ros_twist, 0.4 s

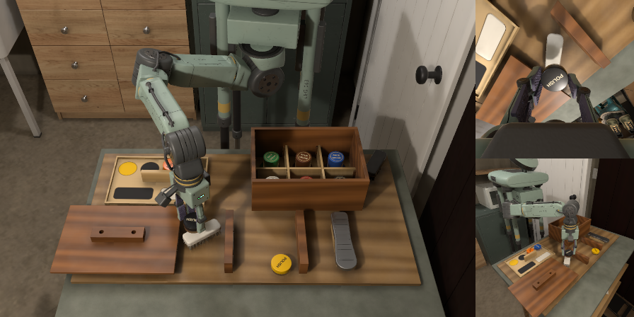R 753 -96 116, 1 0 -100, 67 75 0, 47. Base. Camera 1466 131 1097, -68 -11 -72, -15 99 -1

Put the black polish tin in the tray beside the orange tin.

twist: {linear: {x: -0.174, y: -0.145, z: -0.001}, angular: {x: -0.02, y: 0.00, z: 0.17}}
gripper: {position: 0.038}
cmd_vel: {linear: {x: 0.000, y: 0.000}, angular: {z: 0.000}}
